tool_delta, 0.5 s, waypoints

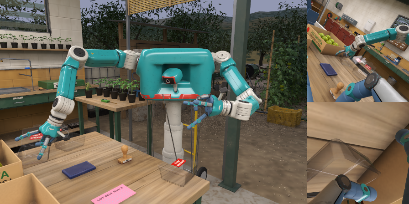R -482 383 856, -48 86 -15, -78 -50 -39, 62, tips 0 21 101, 67 0 123, 0 96 108, -68 0 123. L 139 174 820, -99 -16 -4, 15 -96 23, 61, tips 0 -23 88, 82 0 118, 0 -97 107, -82 0 118. Camera 451, 0 21 98, 100 0 0

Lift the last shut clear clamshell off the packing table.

R512512407490495500499t500500500i499500500m500500500r501500500 L489481494521466543499t500500500i500500500m500500499r500500500
